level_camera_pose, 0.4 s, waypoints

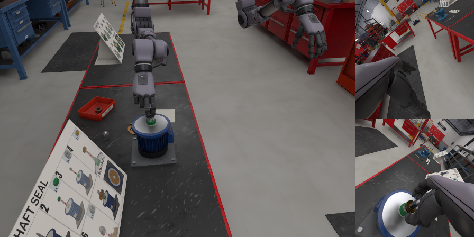R -107 518 821, -1 100 0, 11 0 -99, 46, tips 15 17 124, 23 77 125, 5 78 126, -11 40 63, -27 38 57. L 510 370 1032, 0 100 0, -31 0 95, 96, tips 15 12 123, 26 -105 124, 5 -106 125, -16 -106 122, -40 -102 103. Base. Camera 1520, 0 56 83, 100 1 0
R473629455499600500511500401046t500500500i500500500m500500500r500500500l500500500 L627593508500600500469500595096t500500500i500500500m500500500r500500500l500500500 B500500500

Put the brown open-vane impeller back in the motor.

R473616456499600500512500401047m500501500r500500502l500499503
